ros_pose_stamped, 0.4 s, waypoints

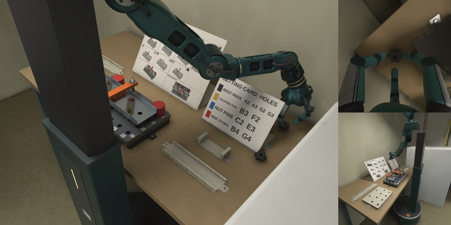R 526 -348 55, -1 0 -100, -37 93 0, 46, tips 0 -31 152, 27 16 153, -27 16 153. Base. Camera -367 -575 776, 55 52 -66, 69 -72 1
pose: {position: {x: 0.5264, y: -0.3478, z: 0.0545}, orientation: {x: 0.188, y: -0.982, z: 0.001, w: 0.003}}
gripper: {position: 0.0458}
thumb: {thumb_x: 0.0000, thumb_y: -0.0314, thumb_z: 0.1523}
index: {index_x: 0.0269, index_y: 0.0155, index_z: 0.1528}
middle: {middle_x: -0.0269, middle_y: 0.0155, middle_z: 0.1527}
base: {forward: 0.0000, left: 0.0000, turn_left: 0.000}

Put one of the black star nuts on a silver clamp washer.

pose: {position: {x: 0.5264, y: -0.3468, z: 0.0221}, orientation: {x: 0.187, y: -0.982, z: 0.001, w: 0.001}}
index: {index_x: 0.0271, index_y: 0.0153, index_z: 0.1527}
middle: {middle_x: -0.0271, middle_y: 0.0153, middle_z: 0.1527}
